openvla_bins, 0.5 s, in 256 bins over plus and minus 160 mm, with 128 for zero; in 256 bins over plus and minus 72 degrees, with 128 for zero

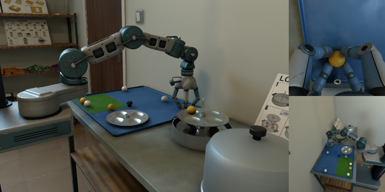R 205 51 1183, -1 96 29, 16 -28 95, 33, tips 0 -26 157, 25 0 157, 0 26 157, -26 0 157. Base. Camera 1243, 1 -96 -29

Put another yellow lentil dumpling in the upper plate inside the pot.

132 111 99 129 128 128 28 128 128 128 129 128 128 128 129 128 128 128 128 128 128 128
